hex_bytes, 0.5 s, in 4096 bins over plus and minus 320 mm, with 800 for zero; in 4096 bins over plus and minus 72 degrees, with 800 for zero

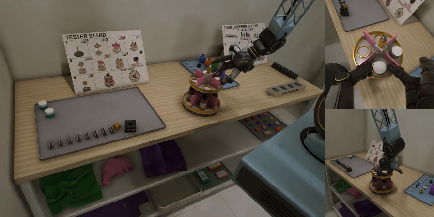R 333 507 966, -59 80 12, 6 -10 99, 39, tips 0 -33 176, 30 110 168, 0 30 178, -30 112 167. Camera 684, 6 60 80, 99 -10 0

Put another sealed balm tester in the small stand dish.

80B8057AF800800800B768007F58008008147F380080E7FF800800800
